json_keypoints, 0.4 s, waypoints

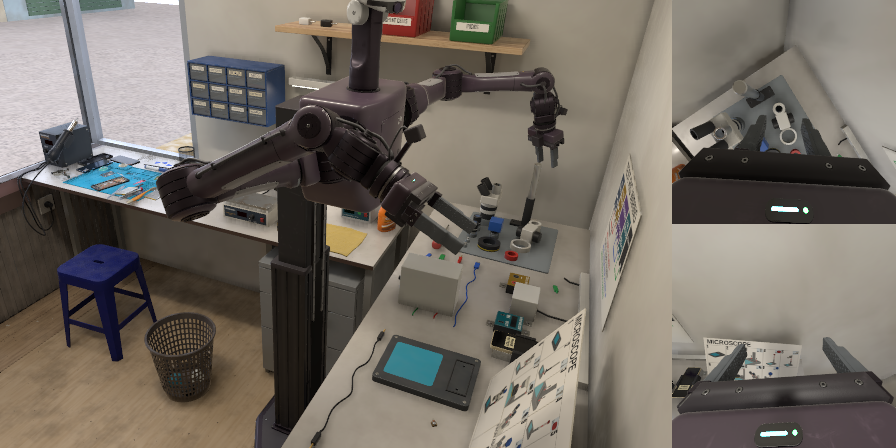R 399 -439 528, 90 -6 -42, 2 -98 20, 110. L 472 658 300, 23 24 -94, 79 -61 4, 50. Base. Camera 511 -1162 904, -36 81 -46, 91 42 3
{"right": {"points": [290.6, -431.3, 578.5, 397.6, -375.3, 515.0, 400.5, -502.7, 540.4]}, "left": {"points": [444.5, 629.6, 413.5, 499.5, 636.8, 301.5, 444.5, 679.4, 298.9]}, "base": [0.0, 0.0, 0.000]}

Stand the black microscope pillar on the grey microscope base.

{"right": {"points": [290.9, -431.0, 578.4, 398.0, -374.9, 515.0, 400.8, -502.4, 540.3]}, "left": {"points": [428.0, 695.3, 389.2, 473.1, 724.1, 276.3, 406.4, 744.2, 276.2]}, "base": [0.2, 0.1, 0.000]}
